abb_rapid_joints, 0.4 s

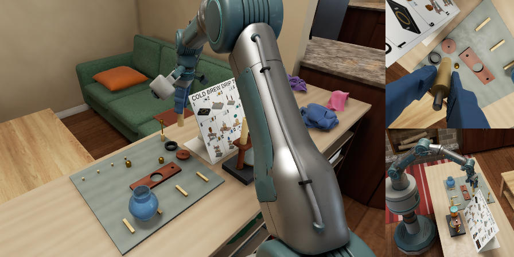R joints 12 42 74 9 59 -61, 702 -114 251, 11 11 -99, -70 71 0, 23. Torso joints 229. Base. Camera -33 223 713, 73 -39 -56, -47 -88 0
MoveAbsJ [12.3,42.3,73.8,8.7,59.3,-61.0], vmax, fine, tool0;
g_MoveTo 23.2;
Set_torso [228.9];
Set_base [0.0,0.0,0.0];

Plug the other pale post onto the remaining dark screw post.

MoveAbsJ [22.4,38.2,75.4,9.1,63.2,-70.3], vmax, fine, tool0;
g_MoveTo 13.6;
Set_base [0.1,-0.2,0.0];
